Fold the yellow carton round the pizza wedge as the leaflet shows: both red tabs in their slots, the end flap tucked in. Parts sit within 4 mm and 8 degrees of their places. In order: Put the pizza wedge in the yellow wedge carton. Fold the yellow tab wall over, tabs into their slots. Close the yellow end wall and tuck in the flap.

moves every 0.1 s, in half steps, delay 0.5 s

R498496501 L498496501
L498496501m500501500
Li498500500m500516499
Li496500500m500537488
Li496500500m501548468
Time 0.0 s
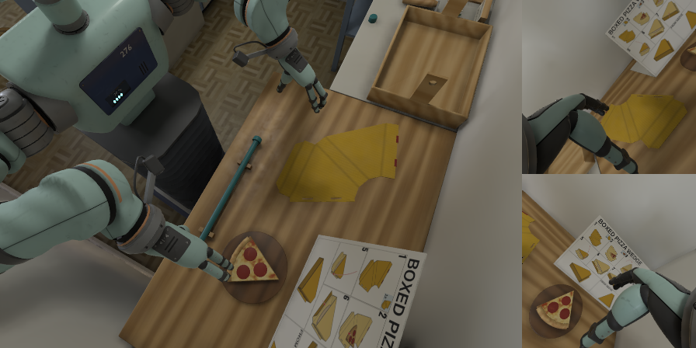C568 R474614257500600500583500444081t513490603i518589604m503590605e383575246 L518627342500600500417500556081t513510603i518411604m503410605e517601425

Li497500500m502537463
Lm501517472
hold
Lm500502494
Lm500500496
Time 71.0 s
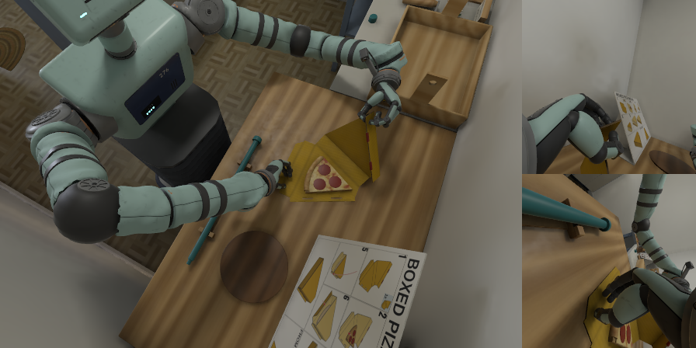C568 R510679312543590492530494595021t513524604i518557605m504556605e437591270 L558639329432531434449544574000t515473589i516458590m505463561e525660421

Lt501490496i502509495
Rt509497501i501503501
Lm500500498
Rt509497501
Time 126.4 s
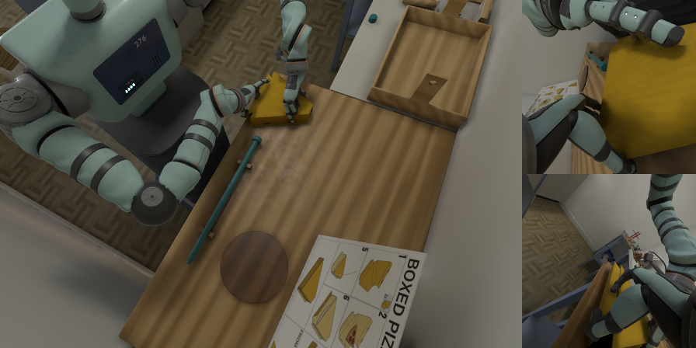C568 R488677374523597505549484586070t521513591i514563589m504629585e443626283 L522677368535592482545501589057t512510601i513417605m506464562e511618466

Lt505494502
hold
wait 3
Lt505494501
hold
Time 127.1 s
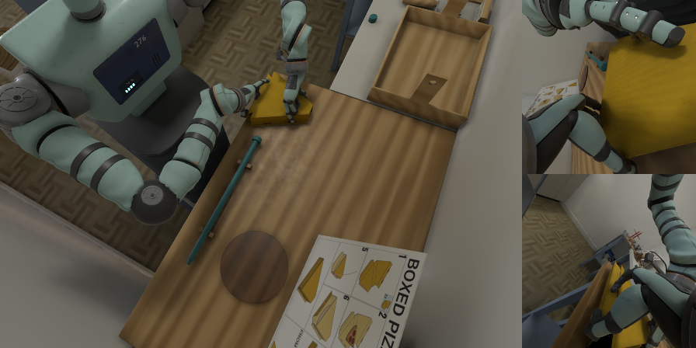C568 R488677374522597504549485586070t521513591i514563589m504629585e443626283 L522677368535592482545500589057t512510602i513416605m506464562e511618466

hold
hold
Lt505496501
hold
hold
hold
Lt505497500
hold
hold
hold
hold
Lt505496501
hold
Lt505496502
Lt505495502
hold
Lt505494502
hold
hold
hold
hold
Lt505494501
hold
hold
hold
Lt505496501
hold
hold
hold
Lt505496501
hold
Lt505497500
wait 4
Lt505496501
hold
Lt505496502
Lt505495502
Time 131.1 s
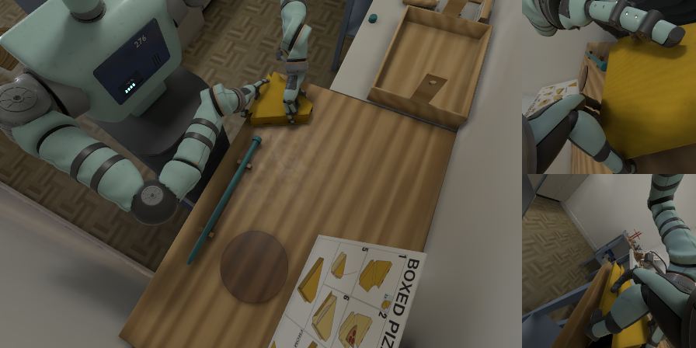C568 R488677374522597504549485586070t521513591i514563589m504629585e443626283 L522677368535592482545500589058t512510602i513417605m506464562e511618466

hold
R506502498500496500500
R507502496503486500500
R506502495504478499500
R508500493505476496500
R510500494505480496500
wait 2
Lt504495501i505510503
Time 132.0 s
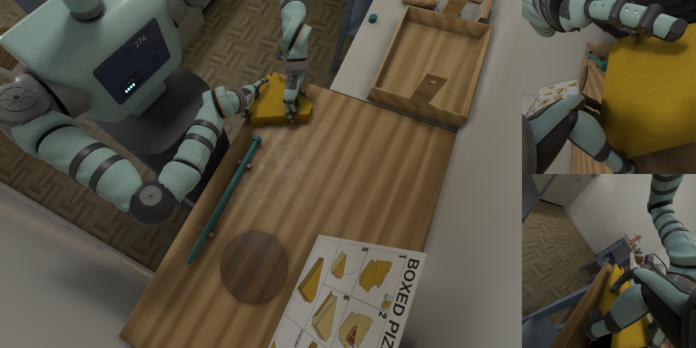C568 R488677374522597508543483588070t523513591i514563590m504629585e443625282 L522677369536592482545500589057t512510602i513416605m506464562e511618466

hold
Li506510503
R500498500500500500500 L500498500500500500500
hold
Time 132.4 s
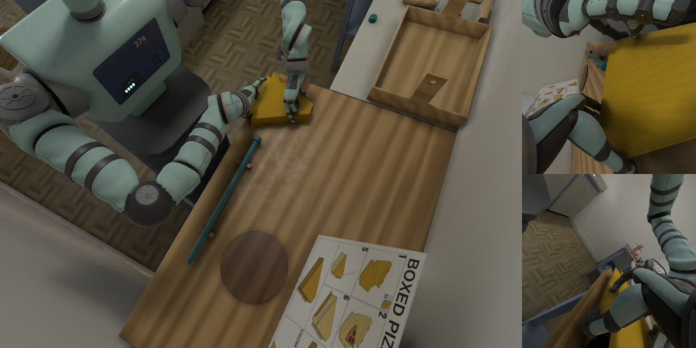C568 R488676373523597512536480591071t525513590i514564591m504629585e443622281 L523677369536592482544500590058t512510602i512415605m506464562e511618466

Lt503496501
Li503511502
Lt500496500
Lt500496500
L493504501i502510502
L493508501i502509502
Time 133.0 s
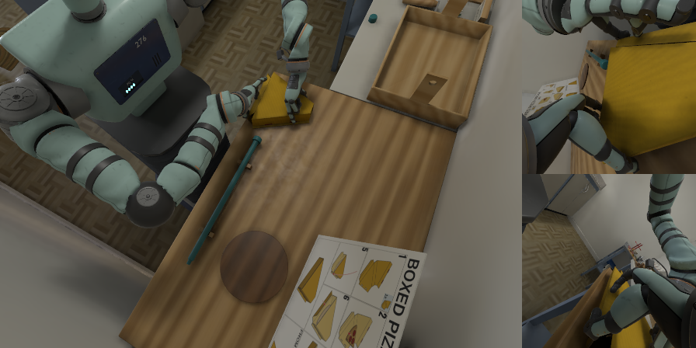C568 R488676373523597512537480591070t520513591i514563590m504629585e443622281 L523676368535592483543500590058t516510602i515415605m506464562e511618466

L493512501t500497501i502509502
Li502509502
L496510501t501496501
hold
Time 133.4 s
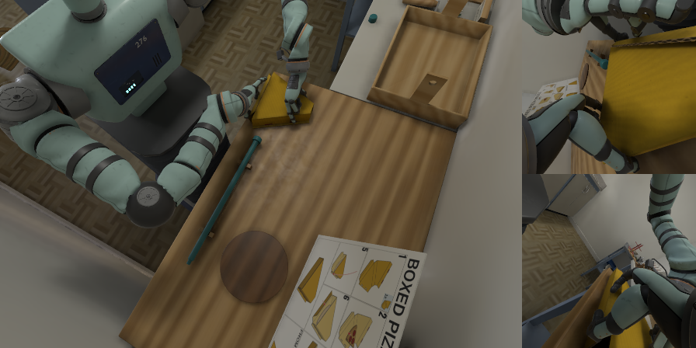C568 R488676373523597512537480591070t518513591i514564591m504629585e443622281 L523676368536592483543500590056t516509602i515417605m506464562e511618466

Lt502495501
hold
Lt502495502
R503502500502496499500
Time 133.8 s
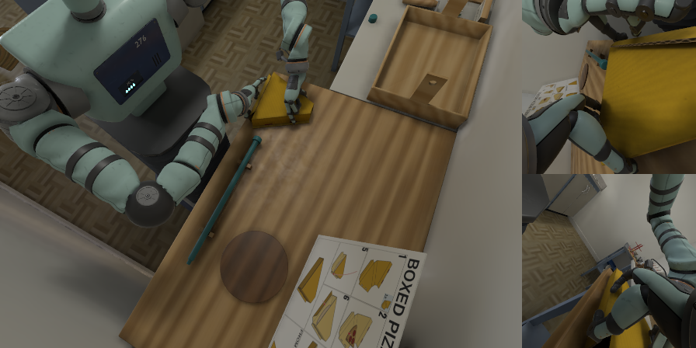C568 R488676373523597512536480591070t518513591i514564591m504629585e443622281 L523677368536592483543500590058t514510602i513417605m506464562e511618466

R504502499502494499500 Lt502494502
R504502499502494499500
R504502499499494498500
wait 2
R500500500
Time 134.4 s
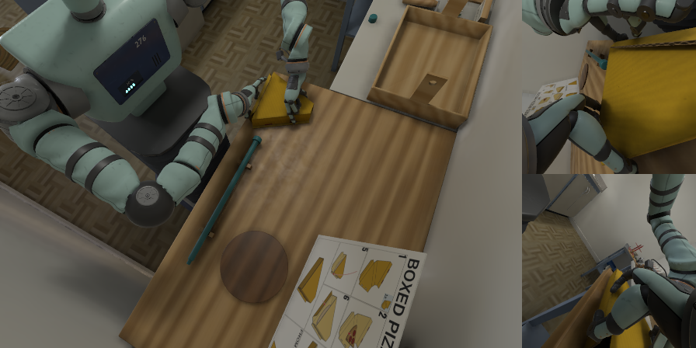C568 R489676373523596513535479591070t518514591i514564591m504629585e443622281 L523677368536592483543500590059t513511602i513417605m506464562e511618466

hold
hold
hold
Lt503494501
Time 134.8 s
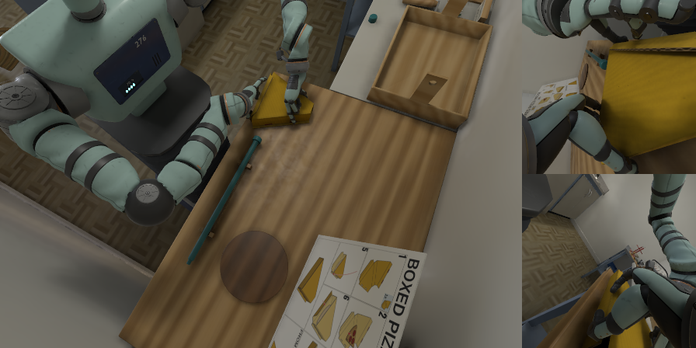C568 R489677373523596513533480592069t518514591i514564591m504629585e443621281 L523677368536592483544500590058t514510602i513416605m506464562e511618466

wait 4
Lt502496501
hold
hold
hold
Lt503496500
hold
hold
hold
Lt502496501
hold
Lt503495502
hold
R492500499504496499500 Lt503494502
R482498500506494498500
R476498500506492498500
R473498500507490496500
R470496502503490500500
R466494506496490501500
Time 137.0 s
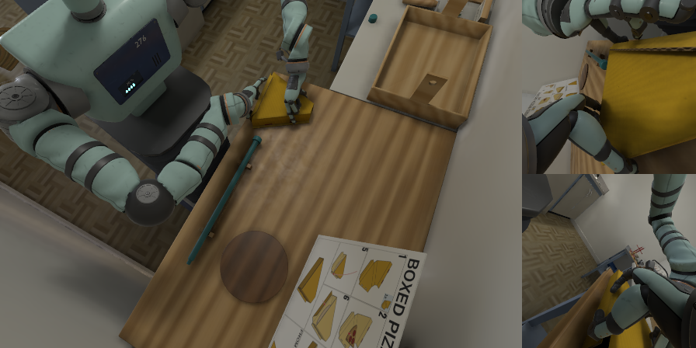C568 R488677373523596514532478592069t517515591i514564591m504629585e443621281 L523677368535592483544500590058t514511602i513417605m506464562e511618466

R464494507491488502500
R463494509490488504500
R474496507491492502500 Lt503495501
R488498505496496501500
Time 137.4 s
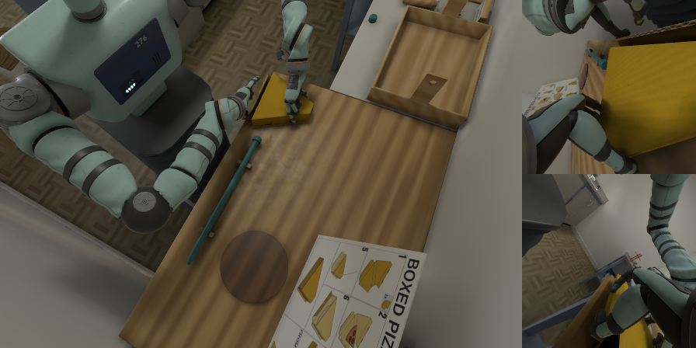C568 R483676374524595520526474593068t515516590i514564591m504629585e441622278 L523677369536592483544500590058t514510602i513416605m506464562e511618466

R496498501
hold
Lt503496500
hold
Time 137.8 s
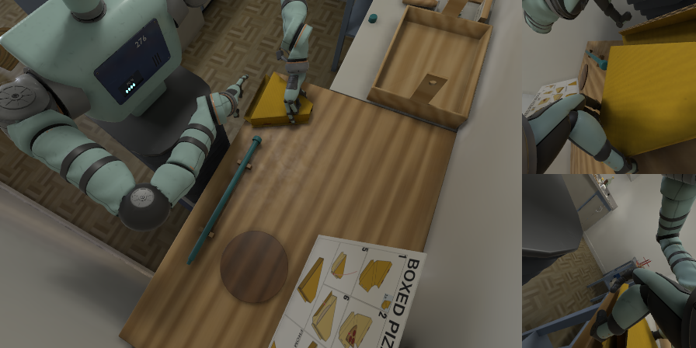C568 R476676375521597515520481596068t515516590i514564591m504629585e442618279 L523677368535592483544500590058t514510602i514415605m506464562e511618466

Lt503497500i501511502
hold
Li501510502
Li501509502
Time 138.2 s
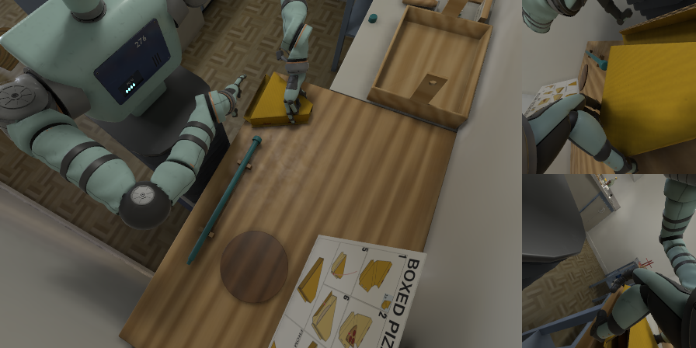C568 R476676375521597514519481596068t515516590i514564591m504629585e443618279 L523677368535592483544500590057t514509602i514415605m506464562e511618466

Lt503497501
hold
hold
Li501510502
hold
hold
Lt503496501
hold
hold
hold
hold
hold
hold
hold
hold
hold
hold
Li501510502
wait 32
Lt504497501
hold
R500498500500502500500
R504498502504512499500
R510500502507524496500 Li502510502
R513500499507530496500
R514500501507532496500
R514500501509532495500
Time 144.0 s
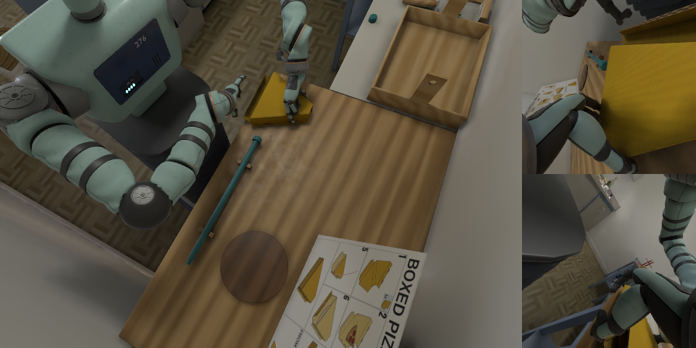C568 R476676375521597514520481596068t515516590i514564591m504629585e443618279 L523677368536592483544500590057t513510602i513417605m506464562e511618466

R513500499509532495500
R514500495509530495500
R515502492509528495500
R512504495505522496500
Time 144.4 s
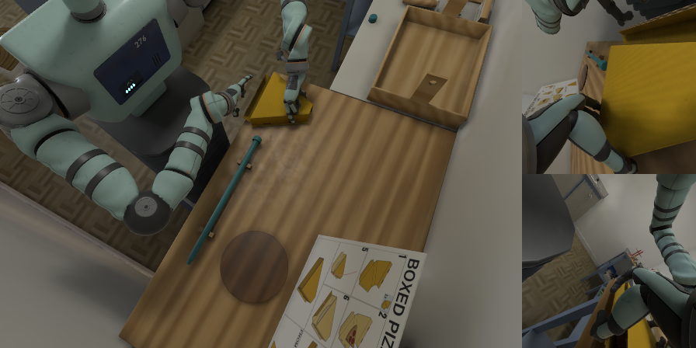C568 R479676376526595515538476589068t515516590i514564591m504629585e437632279 L523677368536592483544500590057t513510602i513417605m506464562e511618466

R510504496499514498500
R509504495496508501500
R509506495494504505500
R512508495489498509500
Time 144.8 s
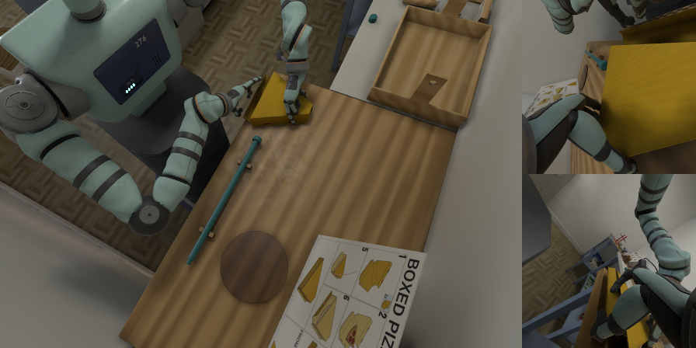C568 R483677375532594515557469576068t515516590i514564591m504629585e431646281 L523677368536592483544500590057t513510602i513417605m506464562e511618466

R512508495486496512500
R509506495491496508500
R505504496495498504500
hold
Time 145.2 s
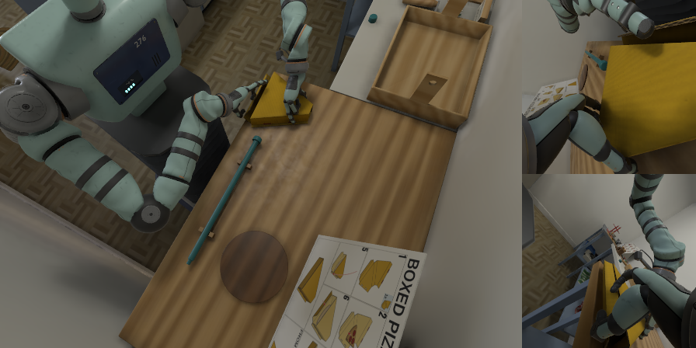C568 R484678374532594511562471572068t515516590i514564590m504629585e431648283 L523677368536592483544500590057t513510602i513417605m506464562e511618466

hold
hold
hold
hold
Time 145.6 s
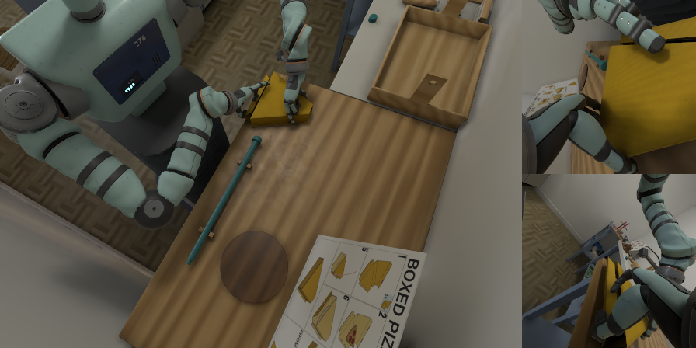C568 R486678374527596506562478576067t515516590i515563589m504629585e435643284 L523677368536592483544500590057t513510602i513417605m506464562e511618466

Li501509502
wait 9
Li502510502
hold
hold
hold
hold
R505504496
R508504493497500503500
R508504493
R509504495
R508504493
hold
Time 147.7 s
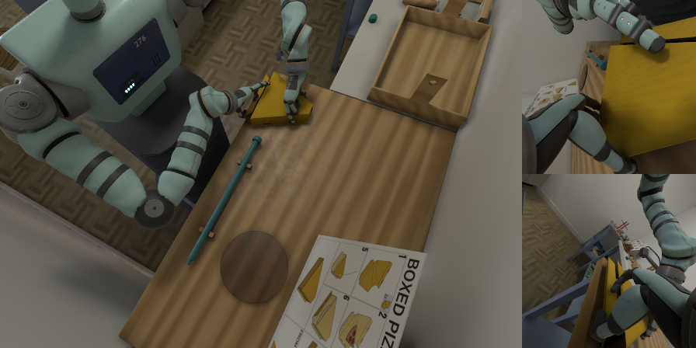C568 R486678374527596506562478576067t515516590i515563589m504629585e435643284 L523677368536592483544500590057t513510602i513417605m506464562e511618466

hold
hold
hold
hold
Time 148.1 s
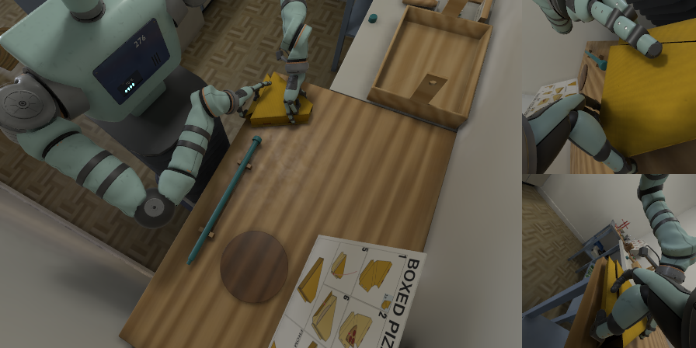C568 R487677373527596505562479576068t515515590i515562588m504629585e436641284 L523677368536592483544500590057t513510602i513417605m506464562e511619466

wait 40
R506508495499494508500 Li502509502
R510508494502488514500
R512506492504486517500
R512506492506488516500
R509508495504492510500
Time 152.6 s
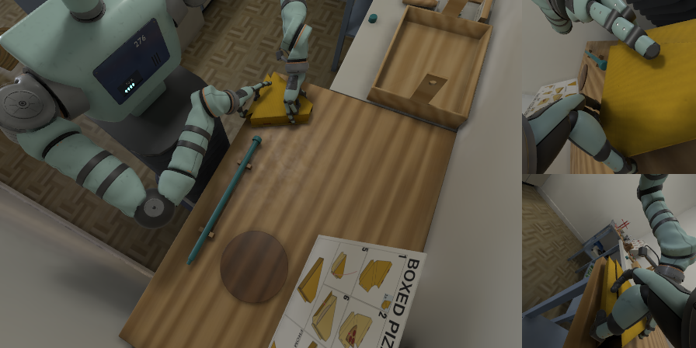C568 R487677373527596505562479576068t515515590i515563588m504629585e436641284 L523677368536592483544500590057t513510602i513417605m506464562e511619466

hold
hold
hold
hold
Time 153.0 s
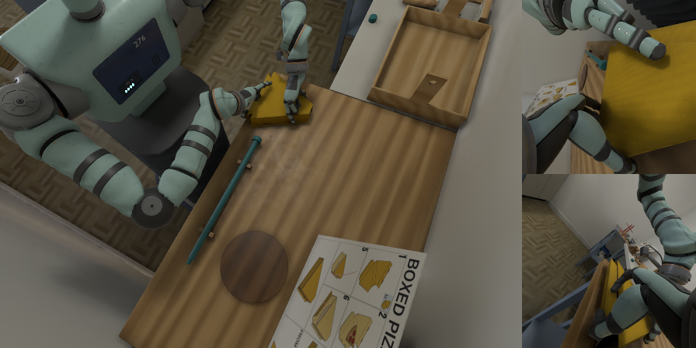C568 R488677373516598511557482580068t518515590i514562588m504629585e439634282 L523677368536592483544500590057t513510602i513417605m506464562e511619466

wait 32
R505506496500484494500
R506502495505472488500 L498510501
R506500495513472481500
R506498495518476479500
R506496495524482479500
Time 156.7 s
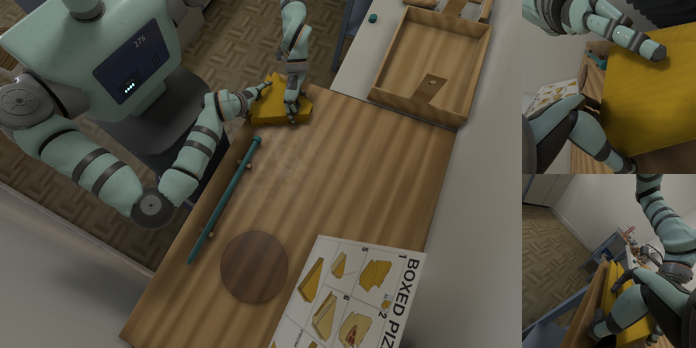C568 R488677373514598512556482581068t518515590i514562588m504629585e439634282 L523677368536592483544500590057t513510602i513417605m506464562e511619466

R508494493527490479500 L498512501
R510494494522504483500
R510496496515510490500 Li503510502
R507500499506506495500
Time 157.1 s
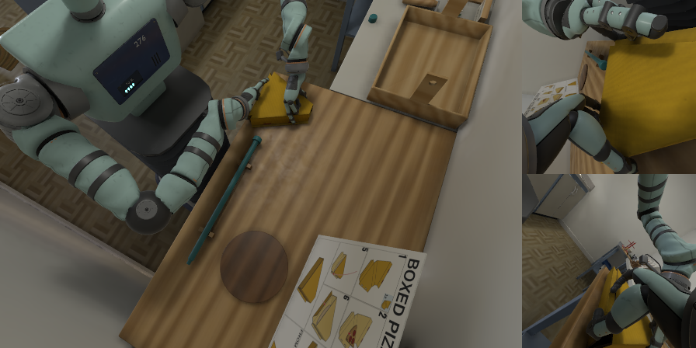C568 R489676373523594523538469587069t519515590i514564590m504629585e436633278 L523677368536592483544500590057t513510602i513417605m506464562e511618466

R506500500
hold
R500498500500500500500 L500498500500500500500
hold
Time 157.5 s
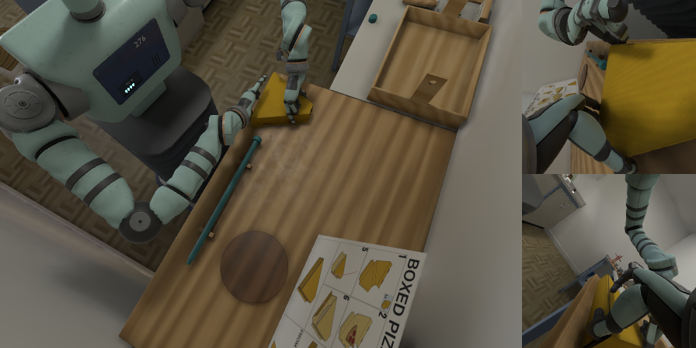C568 R490675372534587536535452581069t519515590i514564591m504629585e429642276 L523677368536592483544499590057t513510602i513417605m506464562e511618466

Lt502497500
L496502501i501508502
hold
hold
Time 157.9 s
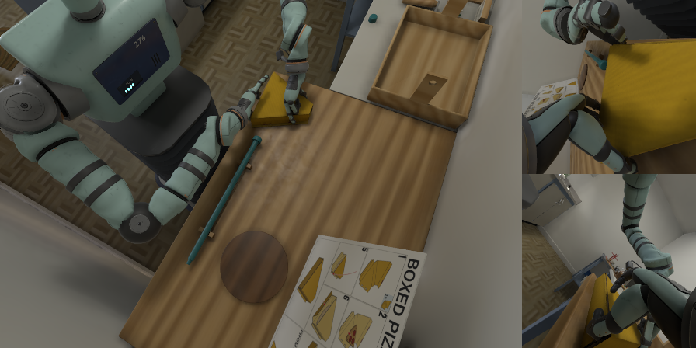C568 R490675372535587536536452580069t519515590i514564591m504629585e428644277 L523677368536592484544499590057t515510602i514417605m506464562e511618466

R501498502 L497504503i501509502
Lt501497501
R503498500502500499500 L497506503i501509502
L497508503i501509502
L497510503t501496501
R503498500502498499500 L497510503498502501500
L497512503i502510502
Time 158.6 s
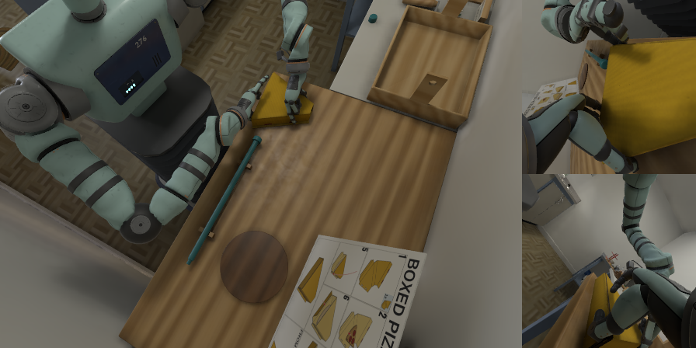C568 R491675372535586536536452580069t517514591i514564591m504629585e428644277 L523677368536592483544499590056t515509602i514417605m506464562e511618466

R504498499502500499500 Lt503496501
hold
L498512501
hold
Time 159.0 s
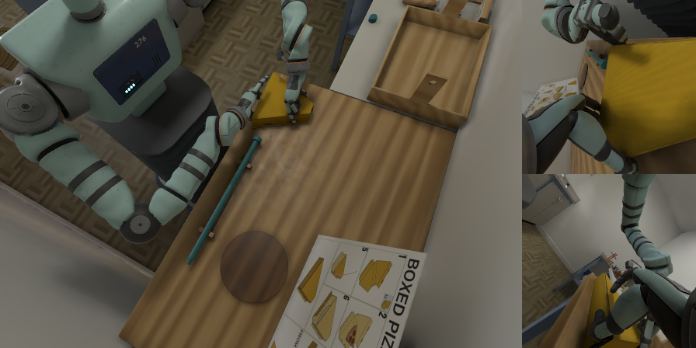C568 R491675372536586536537451579069t517514591i514564591m504629585e427645277 L523677368536592483544500590057t514510602i512416605m506464562e511618466

Li504509502
Lt504495501
hold
hold
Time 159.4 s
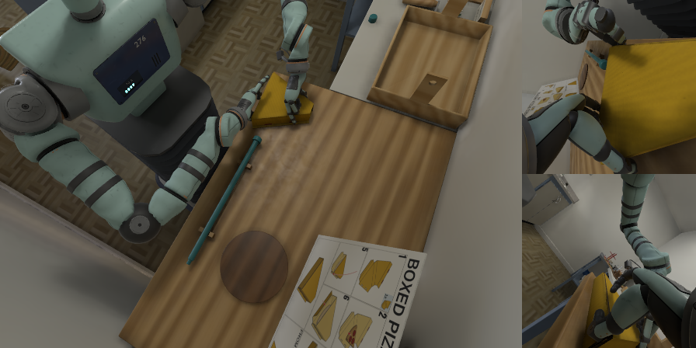C568 R491675372536586537537451579069t518514591i514564591m504629585e427645277 L523677369535592483544500590057t513510602i512417605m506464562e511618466

hold
hold
hold
Li504510502
hold
hold
Lt503496501
hold
hold
hold
hold
Lt503496501
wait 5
R507498499
R511496498
hold
Lt503496501
hold
hold
hold
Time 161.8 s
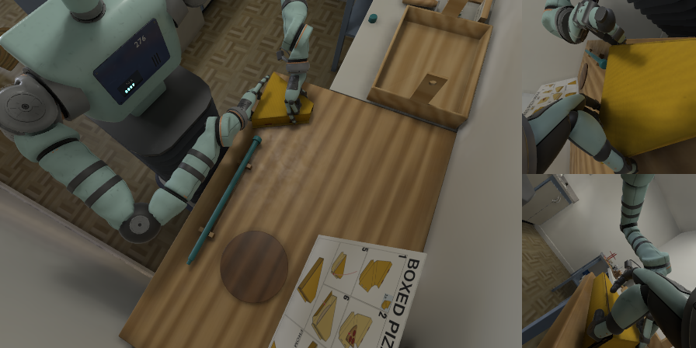C568 R492675372536586537537451579070t519514591i514564591m504629585e427645277 L523677369536592483544500590057t514510602i513417605m506464562e511618466

hold
hold
hold
hold
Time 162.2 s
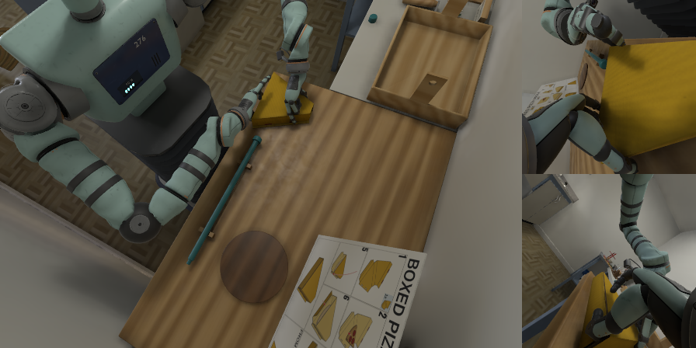C568 R492674371536586537537451579070t520514591i514564591m504629585e427644277 L523677369535592483544500590057t514510602i513417605m506464562e511618466

hold
Lt503496500
hold
hold
Lt503497501
hold
hold
Lt503496501
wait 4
Lt503495501
R503498500
R496496501
R487494503
R483492504
R481490503
R479484500
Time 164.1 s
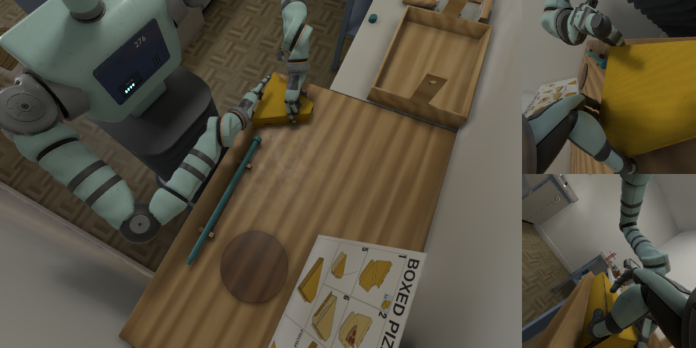C568 R492674371536586537537451579070t520514591i514564591m504629585e428644277 L523677368535592483544500590056t514509602i513418605m506464562e511618466

R476478494
R473468487
R470458481
R467456478
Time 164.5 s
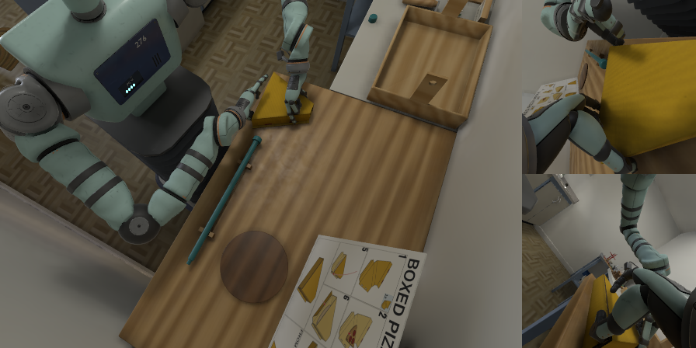C568 R489673372536586537536451579068t515515590i514564591m504629585e426646276 L523677368535592483544500590056t514509602i513417605m506464562e511618466

R472460480
R482476489
hold
hold
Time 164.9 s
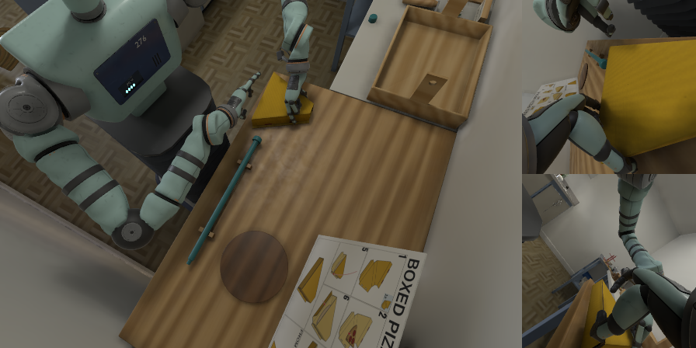C568 R483667369536586537536451579068t514515590i514564591m504629585e422644272 L523677368535592483544500590056t514509602i513417605m506464562e511618466

hold
hold
hold
R501498502
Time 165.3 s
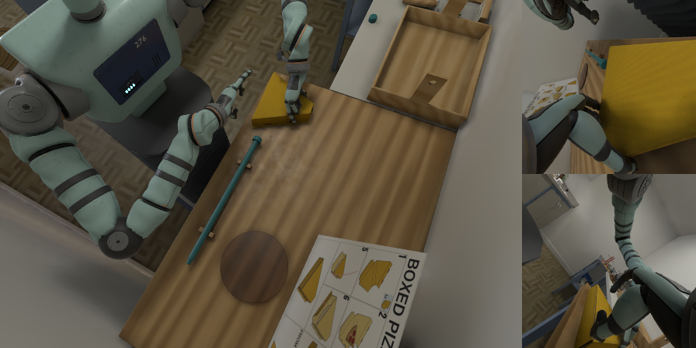C568 R479662366536586537536451579068t514515590i514564591m504629585e420641268 L523677368535592483544500590056t514509602i513417605m506464562e511618466

hold
Li503509502
hold
hold
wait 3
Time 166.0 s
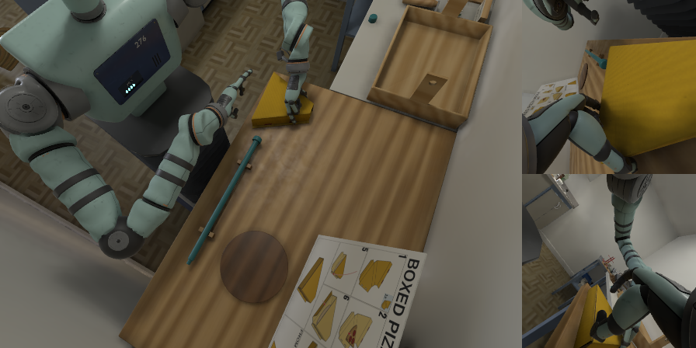C568 R480662366536586537536451579068t514515590i514564591m504629585e420641269 L523677369535592483544500590056t514509602i513417605m506464562e511618466

Lt503495501
hold
hold
Li502509502
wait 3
Lt503496501
hold
L496512501497500500500
hold
Li503509502
Lt504496501
hold
hold
Lt504496501
hold
R496494495t499497501i499505501m499463520 L496508501t504496501
R492488485t497490505i499511506m500423509 L496502501
R490482479t496486510i499516513m502414475 L497496500
R489480475t499486512i499513512 L497490500
R487478476 L496480501500502500500t502498500
R487478476i500501502 L496468501
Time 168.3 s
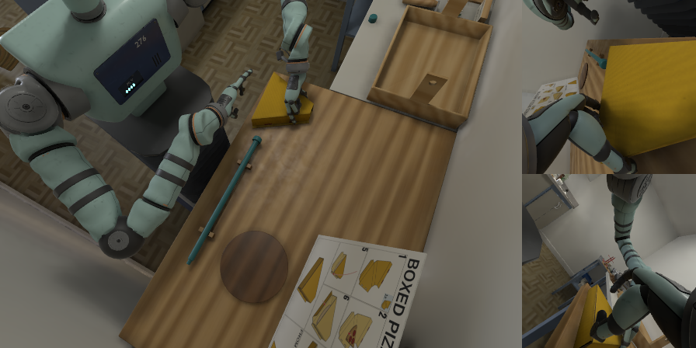C568 R480662366536586537536451579068t514515590i514564591m504628586e420641268 L523677369536592483543500590057t513509602i513417605m506464562e511618466

R486480475t501498501m500499495 L496456498
R486482475m500500496 L497444500i500503501
R487482476m500500497 L497432500t498502501i498491499
R487480476502498499500 L497418500t497503501i498487498
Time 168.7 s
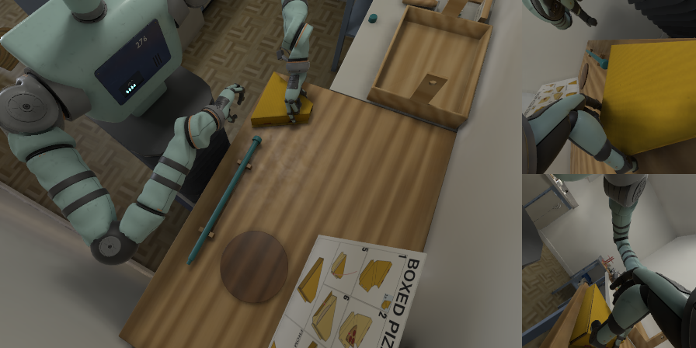C568 R478659362536586537536451579045t511503600i513580603m505540575e418637265 L523676369535592483543500590055t516508603i515418605m506464562e511617466

R489484481 L497426500t497503501i498488497
R494492490 L497460500
Li499497499
R498498501
